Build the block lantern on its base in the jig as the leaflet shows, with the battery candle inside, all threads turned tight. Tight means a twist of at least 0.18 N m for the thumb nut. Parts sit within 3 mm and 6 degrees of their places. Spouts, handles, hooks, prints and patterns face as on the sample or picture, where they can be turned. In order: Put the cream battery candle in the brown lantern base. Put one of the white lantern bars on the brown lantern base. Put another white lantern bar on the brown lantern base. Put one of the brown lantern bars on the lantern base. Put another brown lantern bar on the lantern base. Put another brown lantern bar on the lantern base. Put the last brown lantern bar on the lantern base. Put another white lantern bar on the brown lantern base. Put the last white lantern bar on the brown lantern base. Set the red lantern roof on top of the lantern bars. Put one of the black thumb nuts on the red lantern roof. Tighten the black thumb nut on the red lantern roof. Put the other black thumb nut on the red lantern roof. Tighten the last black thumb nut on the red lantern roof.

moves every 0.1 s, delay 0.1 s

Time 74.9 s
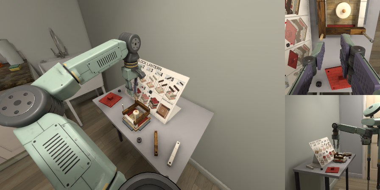C540 R488586361499600501429500429025e434548291 E509539

B508540500
B508542500
B509544500
B509545501
B509546501
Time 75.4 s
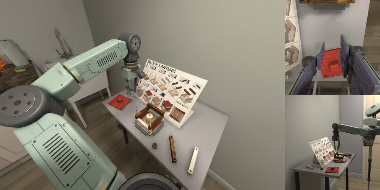C540 R487586361499600501429500429025e434548291 E509539

B508546500
B509546500
B509546500
B509545501
B508544500
